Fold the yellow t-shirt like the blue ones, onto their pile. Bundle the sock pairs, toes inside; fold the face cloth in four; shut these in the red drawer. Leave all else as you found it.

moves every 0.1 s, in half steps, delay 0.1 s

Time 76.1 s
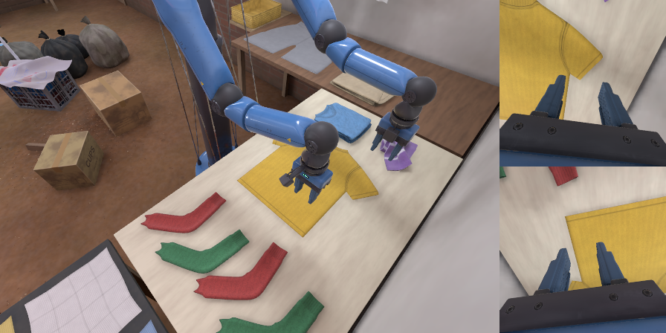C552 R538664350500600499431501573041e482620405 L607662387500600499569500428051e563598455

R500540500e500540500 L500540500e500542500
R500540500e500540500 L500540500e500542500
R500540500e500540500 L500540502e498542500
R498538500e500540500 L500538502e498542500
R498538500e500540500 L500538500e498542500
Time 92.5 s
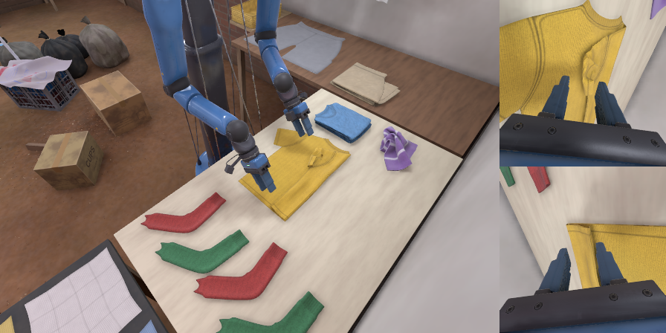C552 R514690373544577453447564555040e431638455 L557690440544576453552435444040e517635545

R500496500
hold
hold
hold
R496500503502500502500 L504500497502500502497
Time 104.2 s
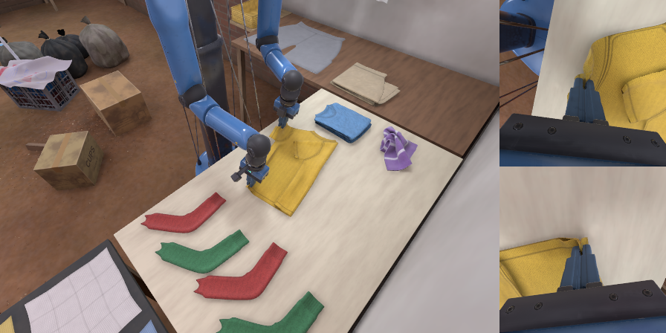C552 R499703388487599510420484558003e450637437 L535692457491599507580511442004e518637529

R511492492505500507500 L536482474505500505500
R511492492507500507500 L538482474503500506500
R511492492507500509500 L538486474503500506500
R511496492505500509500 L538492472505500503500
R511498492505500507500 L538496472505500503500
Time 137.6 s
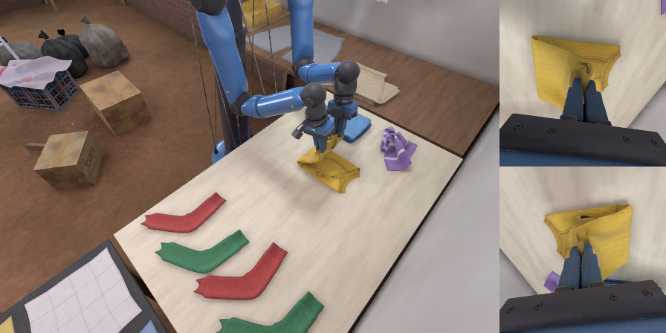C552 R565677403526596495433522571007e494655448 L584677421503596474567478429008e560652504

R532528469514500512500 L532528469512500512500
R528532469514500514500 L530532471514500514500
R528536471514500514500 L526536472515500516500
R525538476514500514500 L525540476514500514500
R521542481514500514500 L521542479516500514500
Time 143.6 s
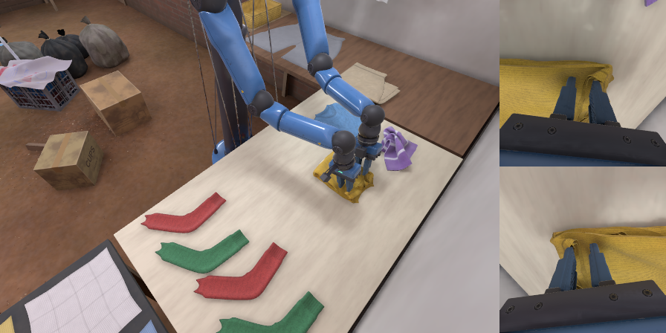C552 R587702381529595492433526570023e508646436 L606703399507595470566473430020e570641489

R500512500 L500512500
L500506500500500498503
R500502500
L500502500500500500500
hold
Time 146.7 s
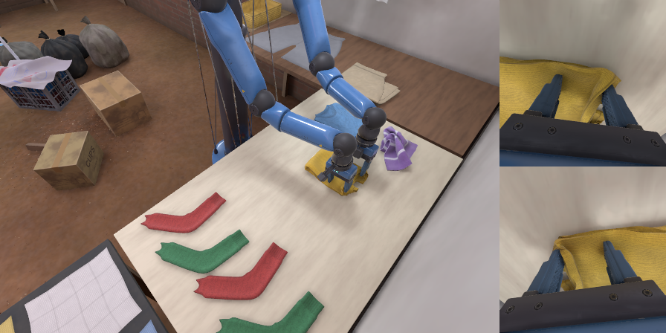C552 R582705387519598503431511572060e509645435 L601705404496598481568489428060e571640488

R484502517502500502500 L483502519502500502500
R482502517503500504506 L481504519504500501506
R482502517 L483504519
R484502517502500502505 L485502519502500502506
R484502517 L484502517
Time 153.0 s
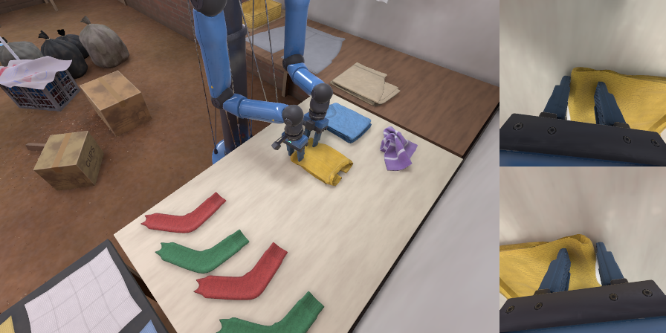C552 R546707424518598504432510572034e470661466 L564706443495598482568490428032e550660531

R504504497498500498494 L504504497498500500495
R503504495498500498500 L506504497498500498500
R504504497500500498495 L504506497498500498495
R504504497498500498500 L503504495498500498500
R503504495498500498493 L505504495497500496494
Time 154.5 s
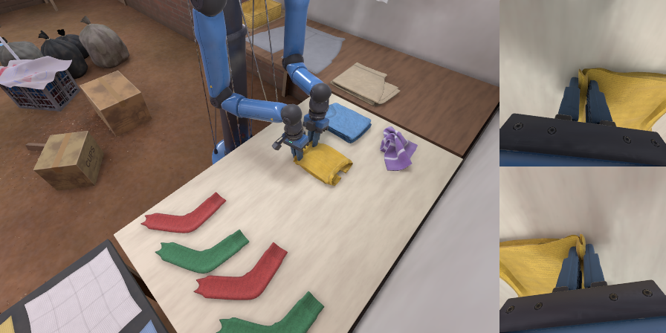C552 R548706423523597498432518571011e469661467 L566706441500597476568483429010e550660532

R500506498502500502495 L500506502502500500495
hold
L500506502
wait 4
R500500500498500500500 L500502502500500500500
R500492500498500498500 L502494500500500498500
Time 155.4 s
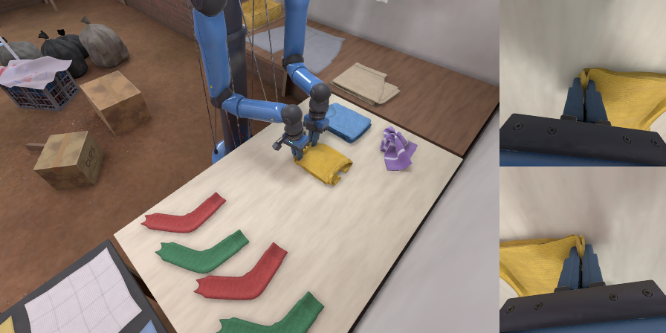C552 R548706422523597498432517572008e469661467 L566706441500597476568483429008e550660532

R500480498495500497500 L504482497497500496500
R500468498493500493500 L505468495495500493500
R502460498493500491500 L507458495493500491500
R503454495493500491500 L509452493491500491500
R507452491491500491500 L511452490491500491500
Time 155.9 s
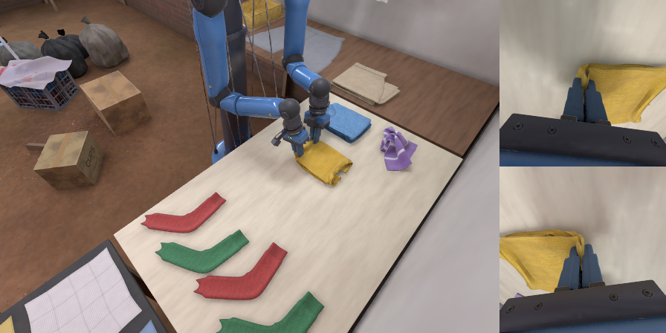C552 R549700422528596494433524571008e467661469 L567700440505596472567477430007e549660533

R512452488491500491500 L512454486491500491500
R516454485491500493500 L516454483491500491500
R516456483491500493500 L516454483493502491500
R517454481493500493500 L518456483493500493500
R517456481493500493500 L517458481493500493500
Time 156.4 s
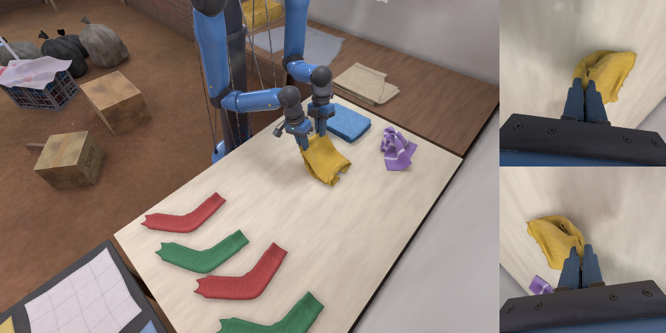C552 R552686419535593486436535568008e469661468 L571686436512593464564465432007e550660531

R517462481493500493500 L517462481493500493500
R516470483495500495500 L516468483495500495500
R512478488497500496500 L512478488497500496500
R507486493497500496500 L507488493
L504494497498500498500
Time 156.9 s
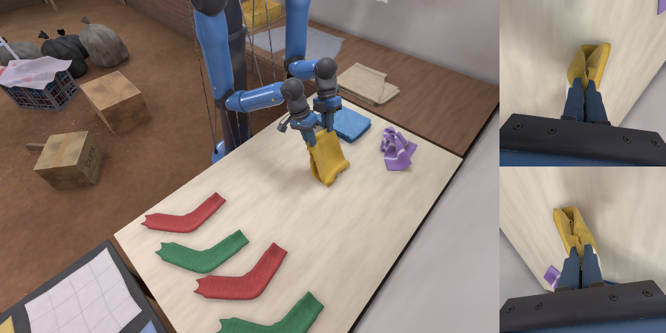C552 R556677414540590481437541566008e474661464 L575677431516590460563459434007e551659525

R500498500
hold
hold
hold
R500496500 L500498500
R500488500e502488500 L500488500e500488500
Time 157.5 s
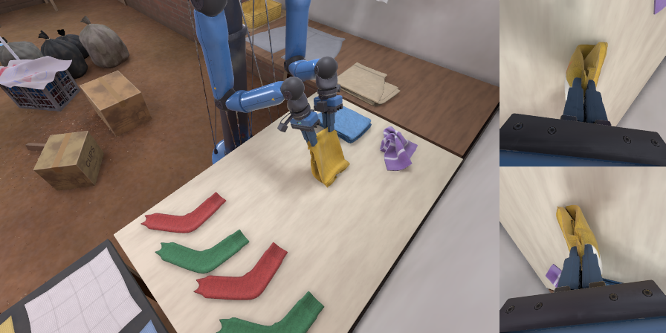C552 R557676414540589481438542566008e474661464 L576676431517590459562458434007e551659525

R500474500e500472500 L500474500e500472500
R498462500e500462500 L500460500e500462500
R498452500e504460497 L500452502e501460496
R498452500e504460497 L500452502e501460496
R500454500e504460497 L500454500e500460498
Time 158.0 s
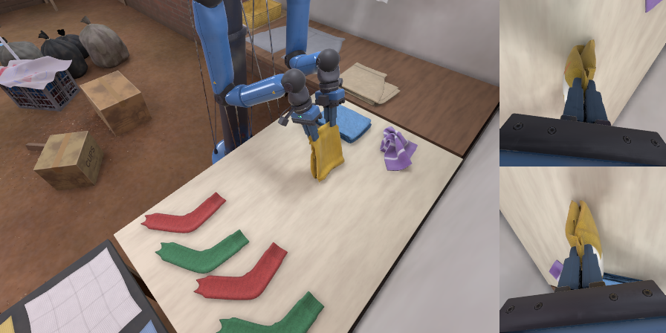C552 R557666414541589480438543566008e474651464 L576666431517589459562458434007e551650525

R500458500e502460500 L500458500e500460498
R500460500e500460500 L500460500e500460500
R500462500e498460500 L500462500e500460502
R500464500e498460500 L500464500e500460502
R498462500e498460500 L498462502e500460502
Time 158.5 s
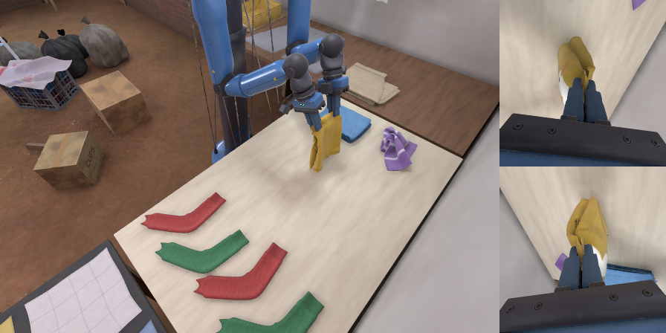C552 R557655413540589481438542566008e475640464 L576655431517589459562458434007e551638524

R498460500e500460500 L500460502e500460500
R500460500e500460500 L500460500e500460500
R500464500e498460500 L500464500e500460502
R500474500e494462503 L500474500e499462506
R498486500e496478503 L500486500e499478504
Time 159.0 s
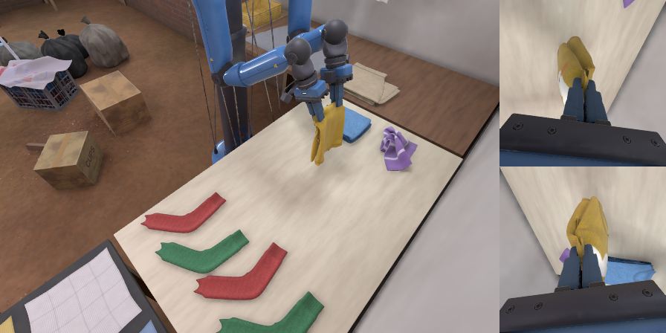C552 R557645413540589481438542566008e474631464 L576645431517590459562458434007e551629525

hold
R500498500 L500500502
hold
hold
L500498500
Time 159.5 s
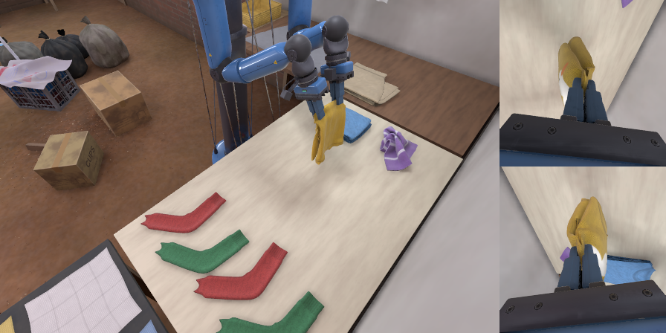C552 R557644414540589481438542566008e474628464 L576644431517590459562458434007e551627525

hold
hold
hold
hold
hold
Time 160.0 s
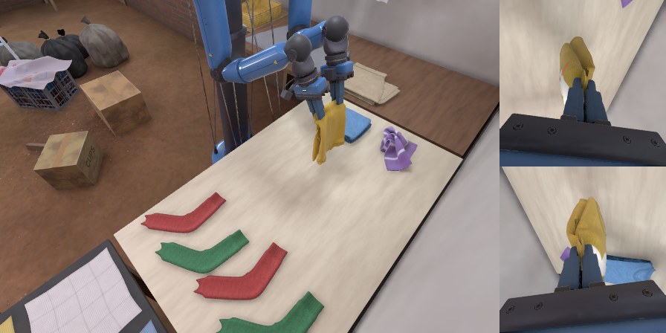C552 R557644414540589481438542566008e474628464 L576644431517590459562458434007e551627525

hold
hold
hold
hold
hold
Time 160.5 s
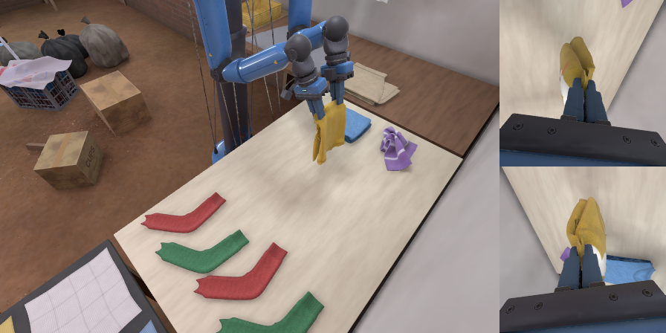C552 R557644414540589481438542566008e474628464 L576644431517590459562458434007e551627525

B497505500
B491514500
B485523500
B481530500
B479534500
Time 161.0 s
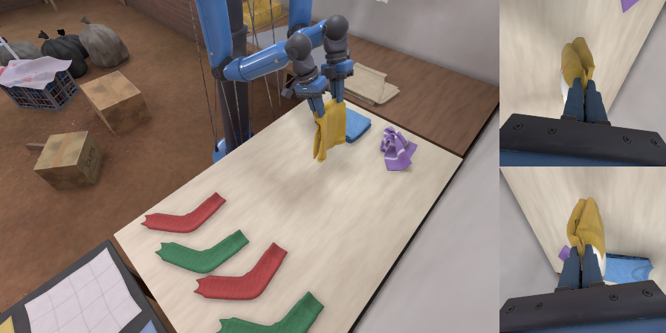C552 R558644419541589481438542566008e475628471 L577644436517590459562458434007e553627532

B480532500
B483527500
R499502492500500500500 B488518500
B495508499
hold
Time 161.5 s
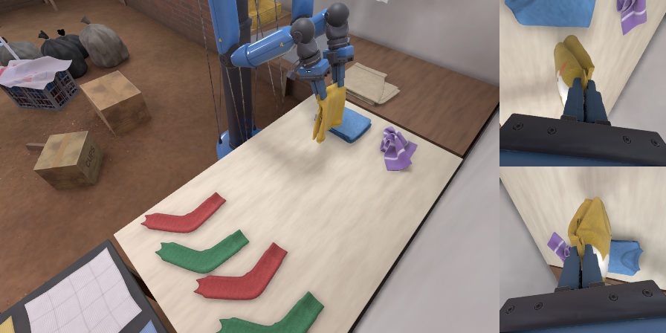C552 R563643439540589480438543566008e480628489 L582644457517589458563458434007e557627550

hold
hold
hold
hold
hold
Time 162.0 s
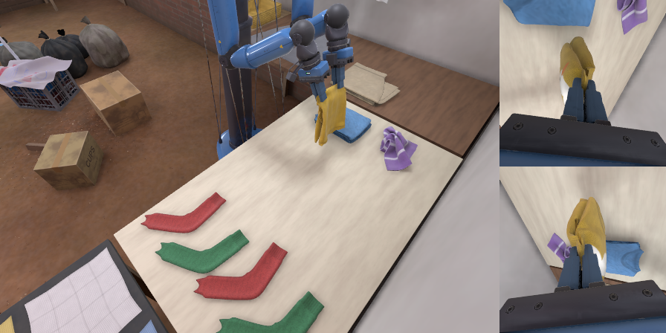C552 R563644437540589480438542566008e480628489 L582644455517590459562458434007e557627550

hold
hold
hold
hold
hold
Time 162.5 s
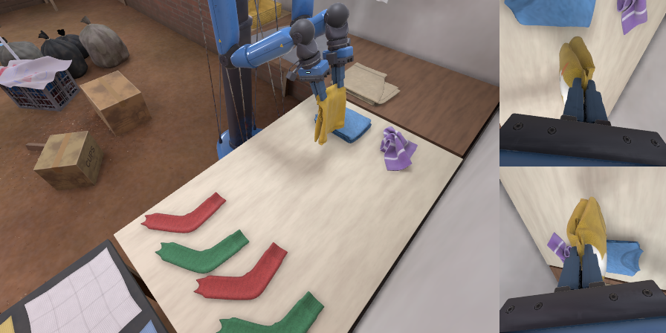C552 R563644438540589480438542566008e480628489 L582644455517590459562458434007e557627550

hold
hold
hold
hold
R503500504 L503500504
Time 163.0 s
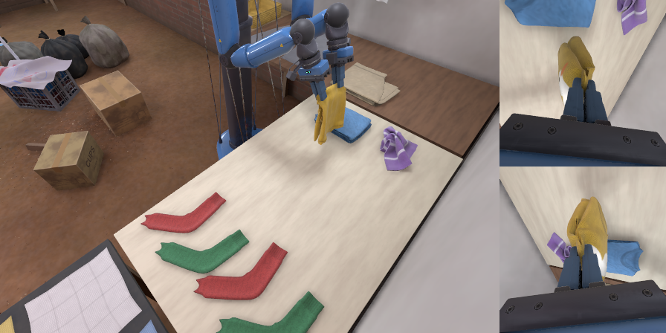C552 R563644438540589480438542566008e480628489 L582644456517589459562458434007e557627550

R506500511 L506500511
R509500521500500502500 L510500523500500502500
R515500530 L515500530502500502500
R518500536502500502500 L518502536502500502500
R517502542 L517502542502500502500
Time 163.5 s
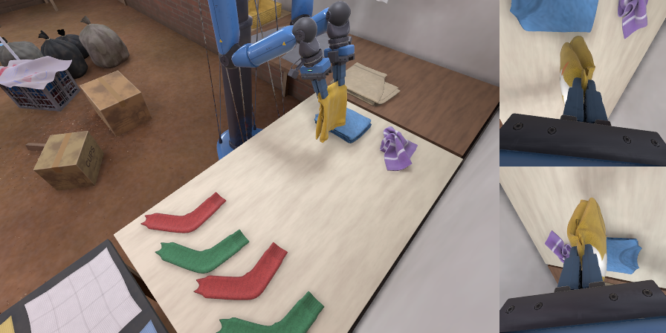C552 R565644442539590480438542566008e481628489 L584644460516590459563459434007e557627553

R517504544502500502500 L517504544502500502500
R515504544502500502500 L517502544502500502500
R515504542502500502500 L515504544
R513504543502498502500 L513506543502500502500
R513504543502498502500 L511504543504500501500
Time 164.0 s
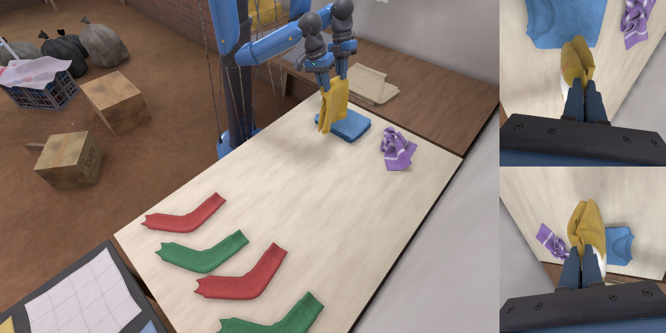C552 R570645454538591482437539567008e481628490 L589645472514591461563461433007e556628561

R511506543505500503500 L511504545
R509506543 L511506543502500502500
R509504543502500502500 L509506543
R509504543502500502500 L509506543502498502500
R507506543502500502500 L509506543504498501500
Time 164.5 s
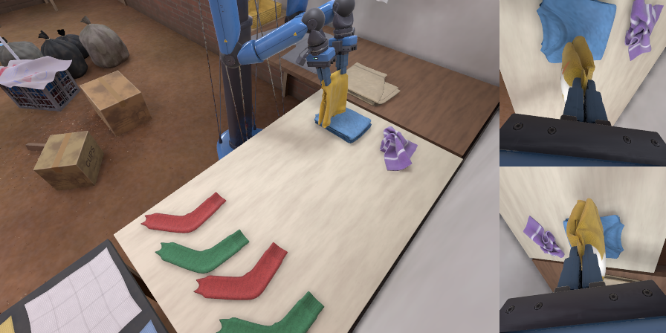C552 R573647467535592485436535568008e483628491 L592647485512592463564465432007e551628571

R505506544503498504500 L505506544504500501500
R505506544505498503500 L503508544503500504500
R503508544504500501500 L503508546503500504500
R499508545502500502500 L501508544504500501500
R498508541503500504500 L498508541504500501500
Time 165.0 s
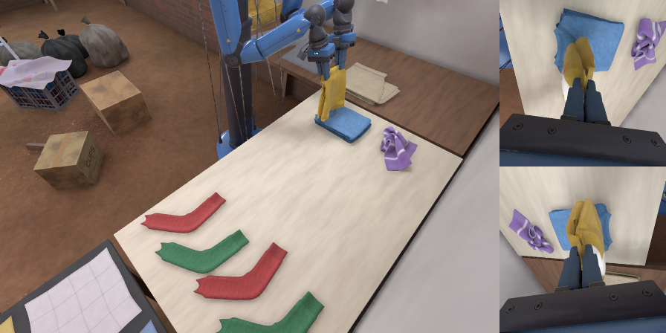C552 R575649480533594488435532569008e483628492 L593649498510594466565468431007e546627578

R497508535 L497508535
R498504525502500502500 L500506524502500502500
R498502514 L500502514
hold
hold
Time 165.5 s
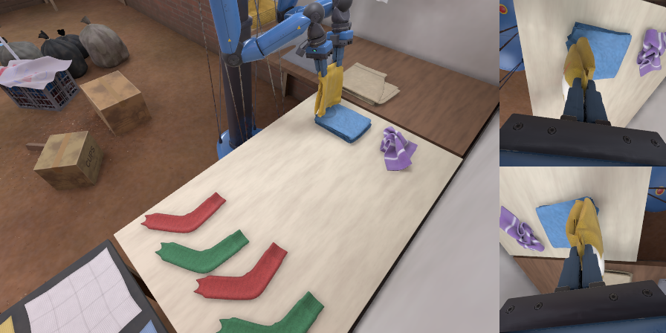C552 R574651487531594489434530569008e483628492 L593650505509594468566471431007e542626581

L500500500
R500500500
hold
hold
hold
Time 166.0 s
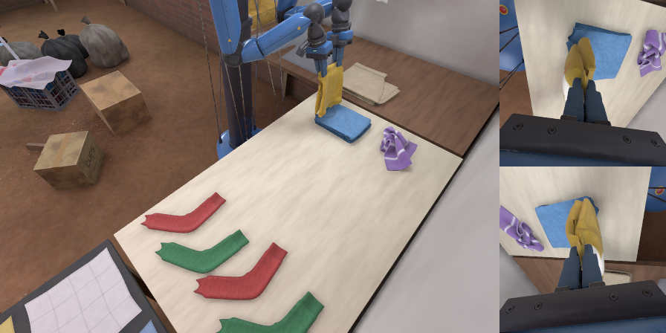C552 R574651487531594489434530569008e483628492 L593651505509594468566471431007e542626581

hold
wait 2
R497500505502500502500 L497500505502500502500
R491500509505500503500 L491500509505500503500
R486500514507500507500 L486502514507500507500
R481504519512500510500 L481504521510500511500
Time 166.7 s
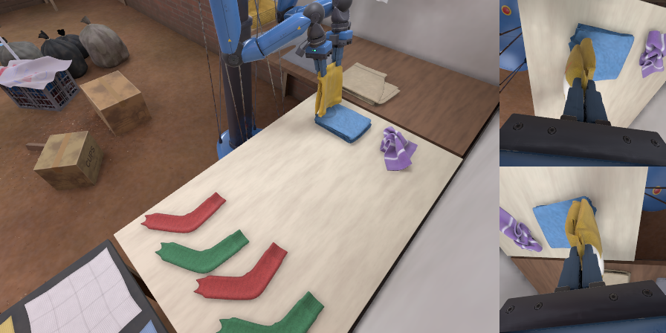C552 R574651488530595491434528570008e483628492 L592651506507595470566473430007e542626581

R481508521514500514500 L481508523514500514500
R481512521515500516500 L483514521514500514500
R488518516512500512500 L490518514512500512500
R497522507509500509500 L497520507509500509500
R511516490 L511516490
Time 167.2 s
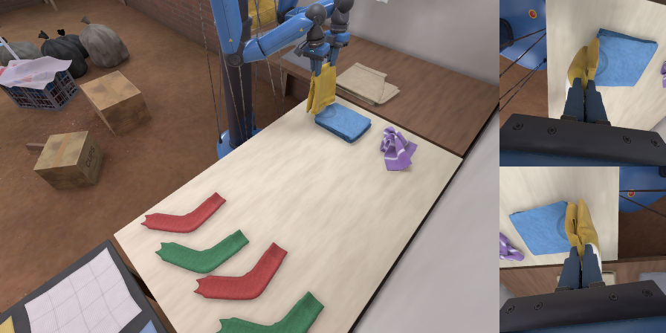C552 R569654493518598503432510572008e485628492 L588654511495598482569490428007e543627579

R525508476502500502500 L525508476502500502500
R531506467502500502500 L532504469502500502500
R533506467 L533506467502500502500
R532506469 L532508469
R528506471500500502500 L528508473502500502500
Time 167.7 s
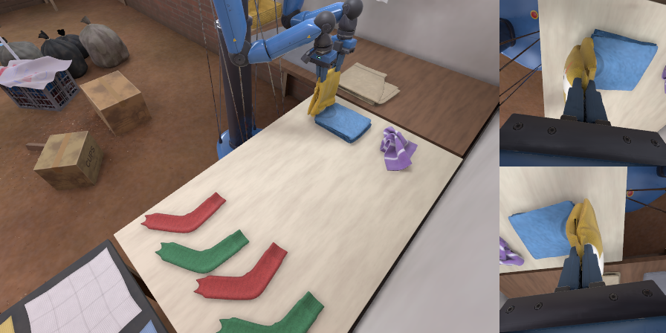C552 R576657486516599506431507572008e493627490 L595657504493599484569493428007e551628569

R524508474502500502500 L525508476
R524510474 L524508474
R524510474 L526510474500500500500
R526512474500500500500 L527514476
R525514476502500502500 L527514476502500502500
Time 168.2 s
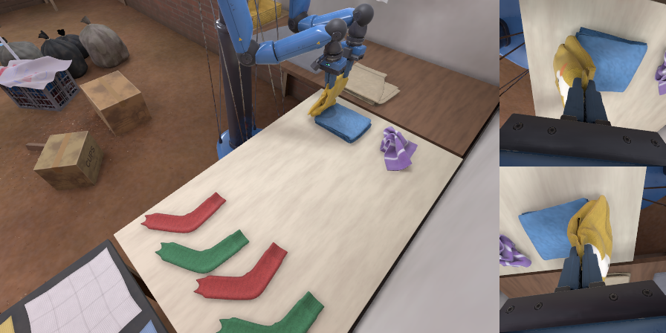C552 R583660479515599507431506572008e498625488 L601660497493599485569494428007e557628563

R525514476502500502500 L525514476
R525516476500500502500 L523518476502500502500
R523518476500500502500 L523520476
R521520477502500502500 L525518476502500502500
R521520477502500502500 L523520478
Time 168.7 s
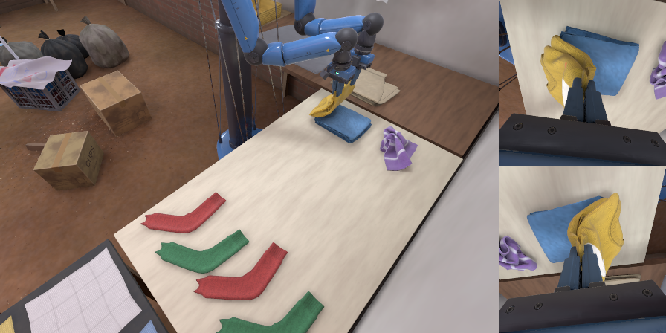C552 R590665472513599508431503572008e506623485 L608665490491599487569497428007e563627556

R521522479 L521522479
R521522479 L521522479500500502500
R519524481502500502500 L519524481
R519526481 L519526481
R519526481 L519526481502500500500
